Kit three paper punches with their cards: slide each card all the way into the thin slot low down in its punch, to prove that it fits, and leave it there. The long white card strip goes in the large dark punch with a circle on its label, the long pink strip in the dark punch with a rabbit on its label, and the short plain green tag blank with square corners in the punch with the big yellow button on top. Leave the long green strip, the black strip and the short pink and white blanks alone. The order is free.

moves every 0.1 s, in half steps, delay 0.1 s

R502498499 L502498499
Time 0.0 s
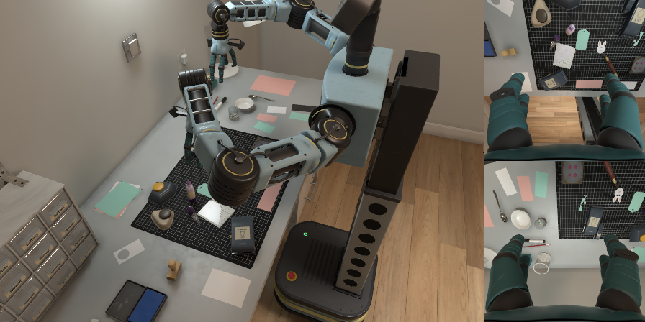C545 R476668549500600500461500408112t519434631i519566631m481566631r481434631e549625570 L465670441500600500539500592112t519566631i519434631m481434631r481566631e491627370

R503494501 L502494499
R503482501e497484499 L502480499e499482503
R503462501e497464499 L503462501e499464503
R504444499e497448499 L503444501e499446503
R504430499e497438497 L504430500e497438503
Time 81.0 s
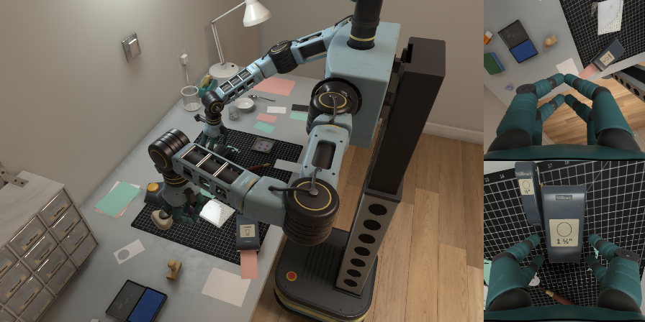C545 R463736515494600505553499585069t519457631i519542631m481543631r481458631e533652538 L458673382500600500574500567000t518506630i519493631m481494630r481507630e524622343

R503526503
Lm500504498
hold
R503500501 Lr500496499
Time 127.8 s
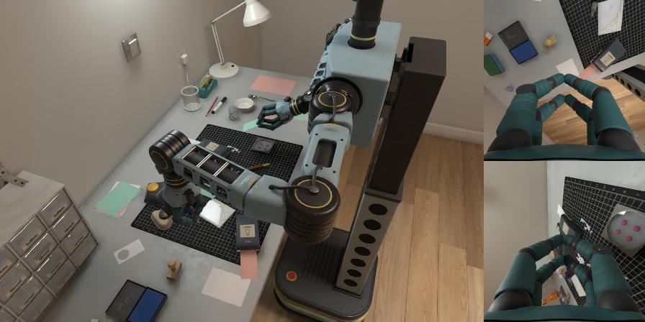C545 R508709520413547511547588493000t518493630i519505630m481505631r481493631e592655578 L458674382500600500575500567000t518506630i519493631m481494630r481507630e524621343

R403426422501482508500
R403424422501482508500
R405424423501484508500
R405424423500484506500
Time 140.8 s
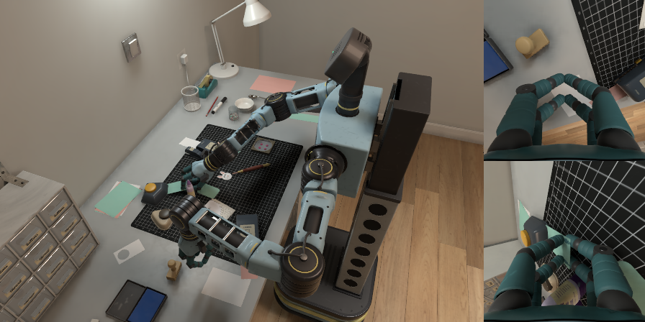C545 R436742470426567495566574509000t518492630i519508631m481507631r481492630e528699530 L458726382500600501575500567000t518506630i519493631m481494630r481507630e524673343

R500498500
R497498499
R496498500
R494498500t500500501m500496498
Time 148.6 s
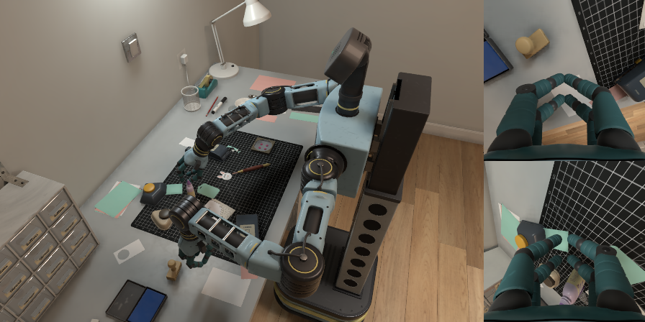C545 R439729475449586495586551508007t518489631i519512631m481512631r481488631e525687531 L458726382500600501575500567000t518506630i519493631m481494630r481507630e524673343

R560388582
R557404581
R553422574
R543444560
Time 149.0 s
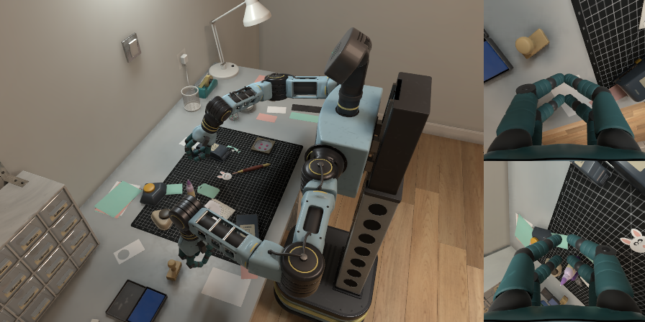C545 R448713487449586495586551508006t518489631i519511631m481512631r481488631e529682545 L458726382500600501575500567000t518506630i519493631m481494630r481507630e524673343

R533462545
R520478529
hold
hold
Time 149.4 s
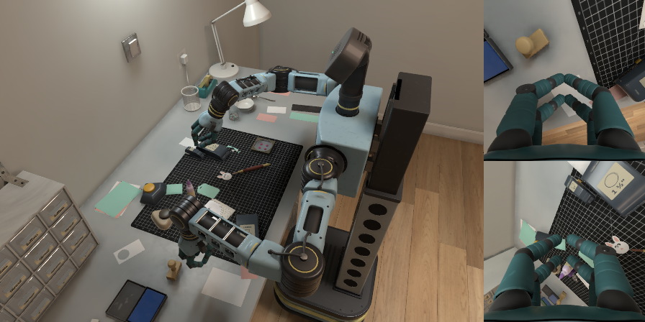C545 R453707494449586495586551508006t518489631i519511631m481512631r481488631e531681551 L458726382500600501575500567000t518506630i519493631m481494630r481507630e524673343

hold
R503498503
hold
R503498503t500494500i500506500m500506500r500494500 Lm500503499r500497499
R507498508t500482500i500518500m500518500r500482500 L503494501t500505501i500496500m500496501r500504501
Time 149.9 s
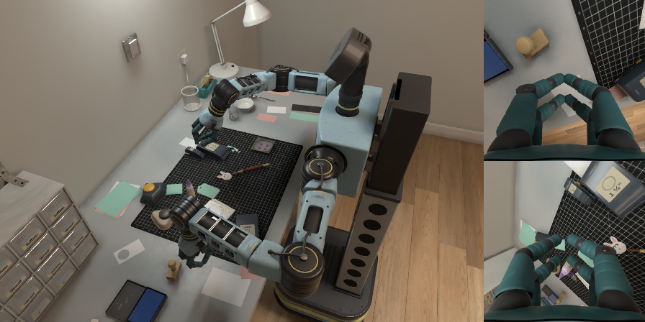C545 R453707495450586495586550508006t518489631i519511631m481512631r481488631e531681551 L458726382500600501575500567000t518506630i519493631m481494630r481507630e524673343

R515496516t500478500i500522500m500522500r500478500 L503488501t500518502i500483501m500482502r500517502
R528496528 L503480501t500526501i500475501m500474501r500525501
R538494537 L503472501i500478500m500477500r500522500
R549494549 L503464501r500513499
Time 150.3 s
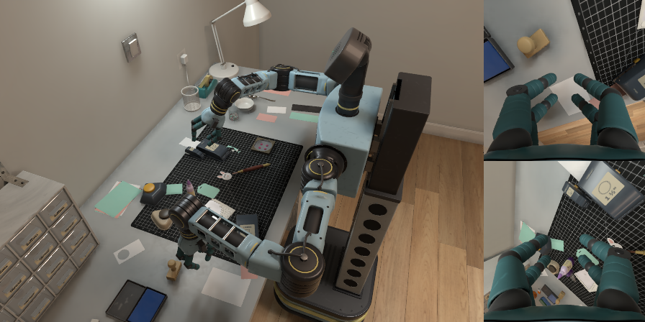C545 R456707498450586495586551508050t518467631i519532631m481533631r481467631e533681554 L458724382500600501575500567039t518529632i519473632m481474632r481527632e524673343

R558492559 L503458501m500494499
R562492566 L503452501i500498500
R566492569 L503452501t500499500
R562492564 L503454501
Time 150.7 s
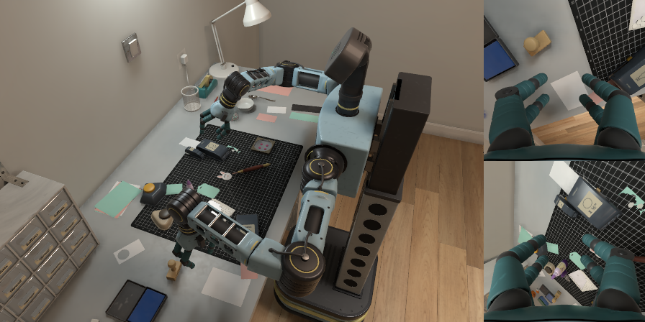C545 R463706506449586495586551508052t518466631i519534631m481534631r481466631e539682561 L458718382500600501575500567049t518533631i519468631m481468631r481532631e524673344

R554494556 L503460501i500501500m500501500r500499500
R544496545 L502468499
R533496534e532496528 L500476500
R521496522e519496516
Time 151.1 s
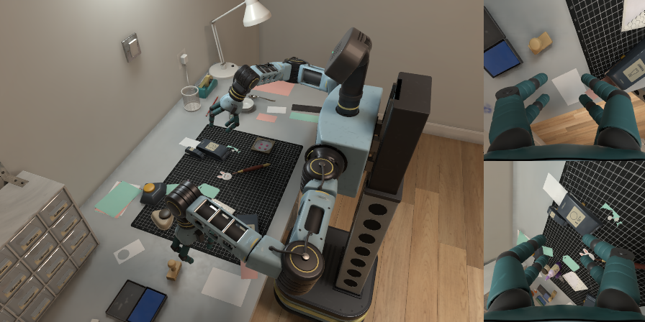C545 R472705515449586495586551508052t518466631i519534631m481534631r481466631e548683570 L458712382500600501575500567048t518532631i519468631m481468631r481532631e523673344

Re510494509
L503496501
hold
hold
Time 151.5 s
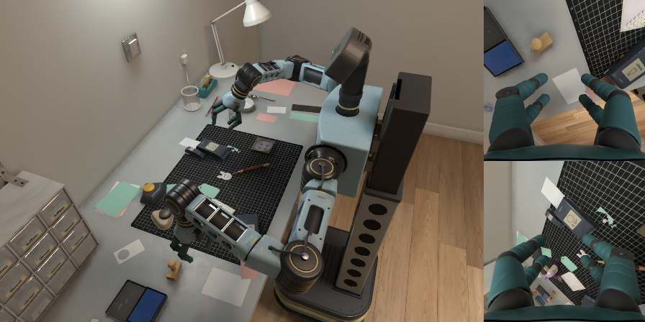C545 R473704516450586495586550508052t518466631i519534631m481534631r481466631e549683572 L458711382500600501575500567047t518532631i519468631m481468631r481532631e523673344

hold
hold
hold
hold
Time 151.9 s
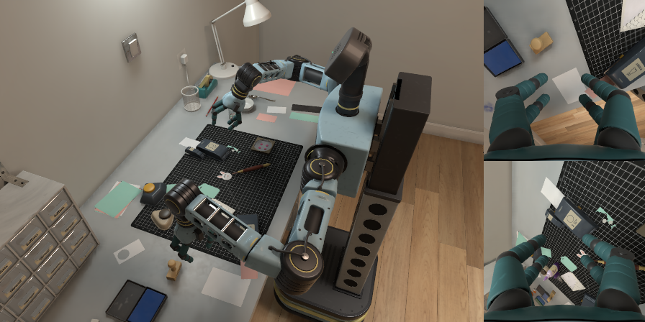C545 R473704516450586495586550508052t518466631i519534631m481534631r481466631e549682572 L458711382500600501575500567047t518532631i519468631m481468631r481532631e523673344

hold
hold
hold
hold
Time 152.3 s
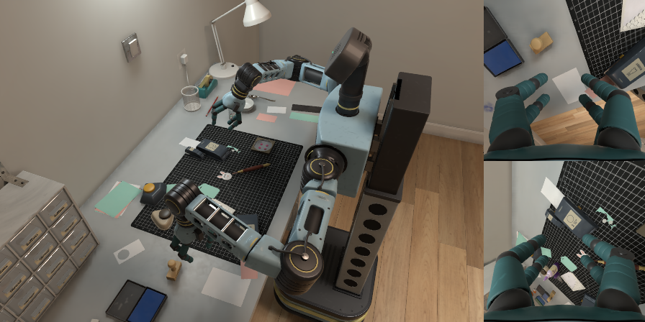C545 R473704516450586495586550508052t518466631i519534631m481534631r481466631e549682572 L458711382500600501575500567047t518532631i519468631m481468631r481532631e523673344

done
